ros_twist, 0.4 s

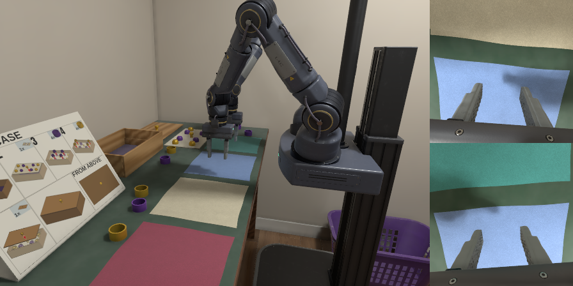R 405 -106 85, 0 0 -100, -100 0 0, 51. L 405 115 84, 0 0 -100, 100 1 0, 51. Base. Camera 182 1086 464, 22 -92 -32, -97 -24 2

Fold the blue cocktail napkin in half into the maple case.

right_twist: {linear: {x: 0.003, y: 0.005, z: -0.129}, angular: {x: 0.00, y: 0.01, z: -0.02}}
right_gripper: {position: 0.051}
left_twist: {linear: {x: 0.003, y: 0.007, z: -0.129}, angular: {x: 0.00, y: 0.01, z: -0.02}}
left_gripper: {position: 0.051}
cmd_vel: {linear: {x: 0.000, y: 0.000}, angular: {z: 0.000}}
